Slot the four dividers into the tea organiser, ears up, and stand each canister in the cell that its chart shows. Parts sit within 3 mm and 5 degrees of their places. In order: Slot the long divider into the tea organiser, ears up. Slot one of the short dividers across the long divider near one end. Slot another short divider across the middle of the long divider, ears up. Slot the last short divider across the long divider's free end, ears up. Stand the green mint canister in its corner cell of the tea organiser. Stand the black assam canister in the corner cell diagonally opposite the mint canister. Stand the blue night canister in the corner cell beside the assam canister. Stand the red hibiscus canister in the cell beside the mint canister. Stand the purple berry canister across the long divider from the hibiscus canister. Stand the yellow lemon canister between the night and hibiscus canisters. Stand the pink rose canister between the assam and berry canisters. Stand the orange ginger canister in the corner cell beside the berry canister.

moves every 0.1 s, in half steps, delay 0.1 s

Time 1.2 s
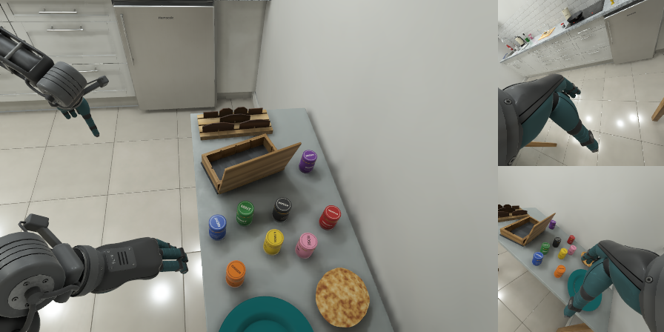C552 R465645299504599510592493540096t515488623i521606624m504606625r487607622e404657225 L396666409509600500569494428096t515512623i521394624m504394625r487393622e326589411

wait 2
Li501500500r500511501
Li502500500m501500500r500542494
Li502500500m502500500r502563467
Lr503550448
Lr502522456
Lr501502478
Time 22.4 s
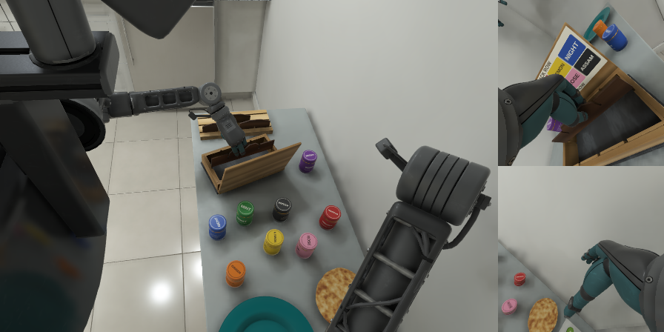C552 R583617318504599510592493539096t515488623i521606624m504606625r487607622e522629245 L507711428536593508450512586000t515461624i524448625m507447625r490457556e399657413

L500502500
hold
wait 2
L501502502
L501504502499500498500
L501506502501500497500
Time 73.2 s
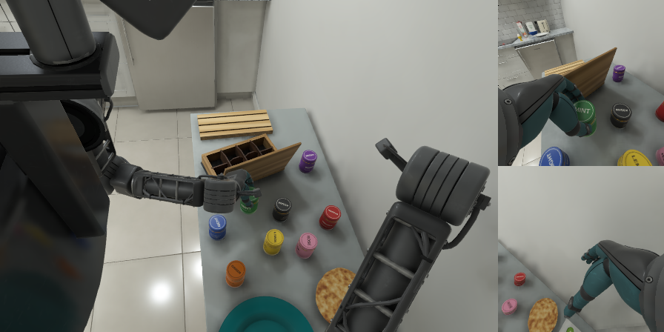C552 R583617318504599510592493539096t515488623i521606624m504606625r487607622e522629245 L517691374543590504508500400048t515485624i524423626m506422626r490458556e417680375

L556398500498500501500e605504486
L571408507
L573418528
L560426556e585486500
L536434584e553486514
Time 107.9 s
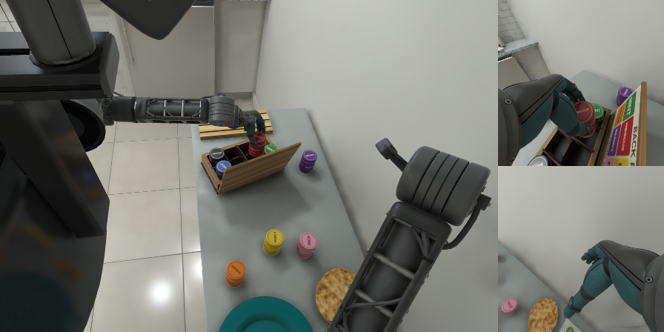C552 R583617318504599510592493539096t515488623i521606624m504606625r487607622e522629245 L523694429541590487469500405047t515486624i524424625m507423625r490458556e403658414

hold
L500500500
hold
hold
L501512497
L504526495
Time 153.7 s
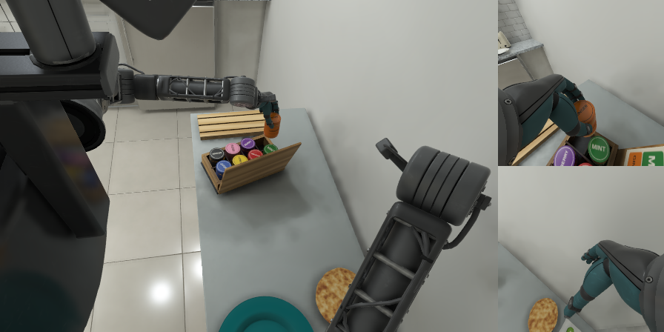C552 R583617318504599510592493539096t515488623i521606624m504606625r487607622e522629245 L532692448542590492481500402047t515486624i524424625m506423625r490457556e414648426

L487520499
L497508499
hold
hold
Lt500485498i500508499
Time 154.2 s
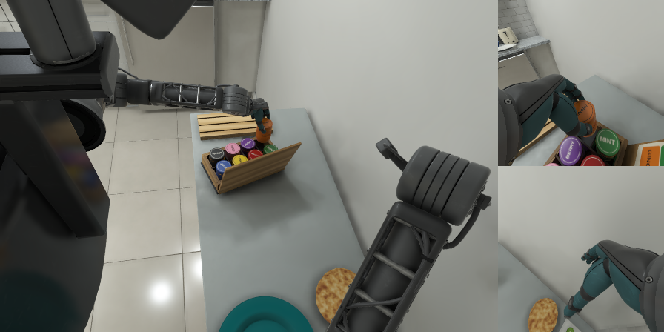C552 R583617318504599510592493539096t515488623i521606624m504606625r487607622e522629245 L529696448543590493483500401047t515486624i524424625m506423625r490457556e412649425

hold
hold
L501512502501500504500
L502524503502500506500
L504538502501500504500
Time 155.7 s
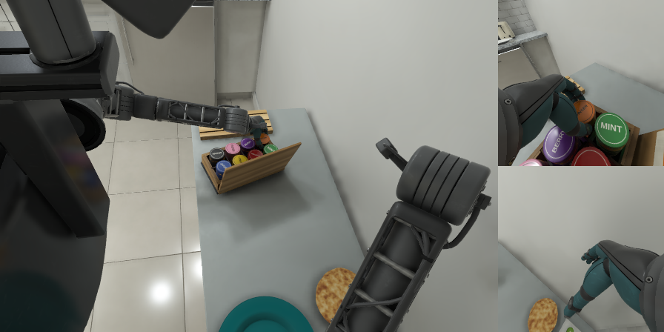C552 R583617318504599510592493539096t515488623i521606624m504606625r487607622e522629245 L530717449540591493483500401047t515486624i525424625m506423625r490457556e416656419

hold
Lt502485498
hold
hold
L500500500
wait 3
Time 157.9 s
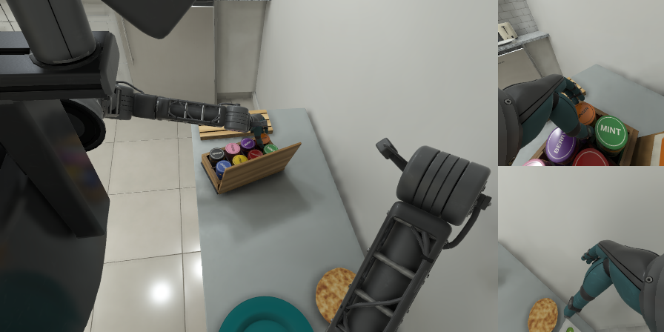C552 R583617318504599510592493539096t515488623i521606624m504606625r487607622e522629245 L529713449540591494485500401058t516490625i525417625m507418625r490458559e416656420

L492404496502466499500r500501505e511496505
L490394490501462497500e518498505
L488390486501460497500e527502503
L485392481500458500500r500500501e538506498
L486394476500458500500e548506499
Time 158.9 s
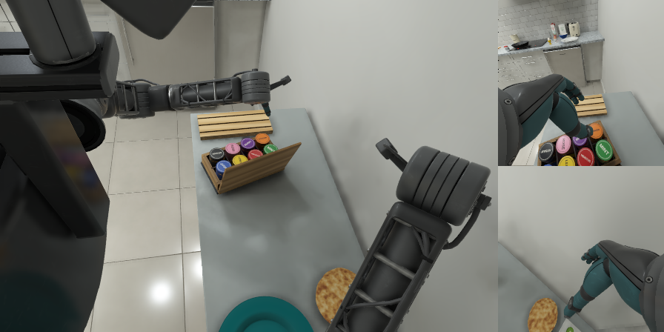C552 R583617318504599510592493539096t515488623i521606624m504606625r487607622e522629245 L524666440539590519545499411057t515490625i524417625m507418625r490460566e432650425

L493484500501490502500e505376577
Le501432536
hold
hold
hold
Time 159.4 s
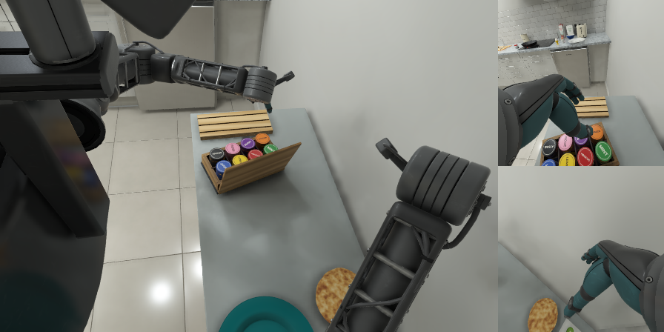C552 R583617318504599510592493539096t515488623i521606624m504606625r487607622e522629245 L523664440537590521549500413057t515490625i524417625m507418625r490460566e432634435

hold
hold
hold
hold
hold
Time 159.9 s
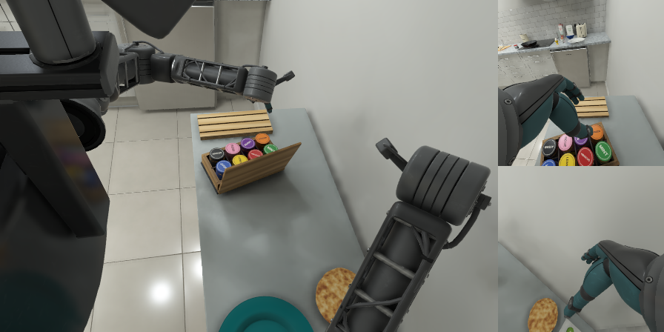C552 R583617318504599510592493539096t515488623i521606624m504606625r487607622e522629245 L523664440537591521549500413057t515490625i524417625m507418625r490460566e432634435

hold
hold
hold
hold
hold
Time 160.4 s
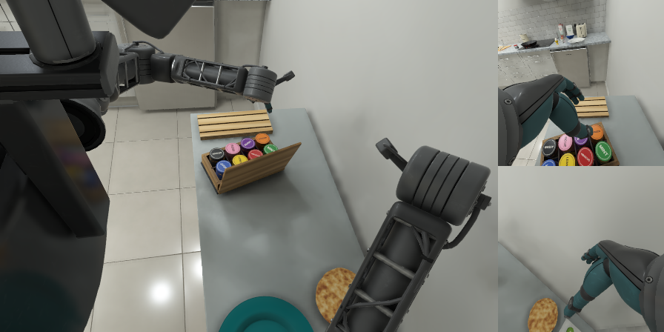C552 R583617318504599510592493539096t515488623i521606624m504606625r487607622e522629245 L523664440537591521549500413057t515490625i524417625m507418625r490460566e432634435

done
